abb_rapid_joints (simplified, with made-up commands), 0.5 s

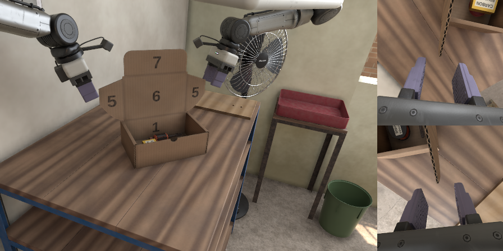R joints 26 63 -74 133 42 -58 -4, 273 -204 1024, 9 34 -94, 96 -27 0, 42. L joints 59 51 -96 113 73 -55 -44, 380 177 1024, -9 -33 -94, -96 27 0, 43. Torso joints 591. Base. Camera -322 477 1329, 63 -62 -47, -67 -74 8
T_ROB_R: MoveAbsJ [26.2,62.6,-74.2,132.6,42.3,-58.4,-4.2], v10, fine, tool0;
T_ROB_R: g_MoveTo 42.4;
T_ROB_L: MoveAbsJ [58.7,50.9,-96.5,112.7,72.8,-55.2,-43.9], v10, fine, tool0;
T_ROB_L: g_MoveTo 42.5;
Set_torso [590.8];
Set_base [0.0,0.0,0.0];

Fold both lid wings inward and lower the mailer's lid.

T_ROB_R: MoveAbsJ [27.6,54.2,-74.1,131.5,40.1,-65.1,0.0], v100, fine, tool0;
T_ROB_L: MoveAbsJ [58.8,45.0,-97.8,114.2,68.0,-56.3,-35.0], v150, fine, tool0;
Set_base [-0.1,0.2,0.0];
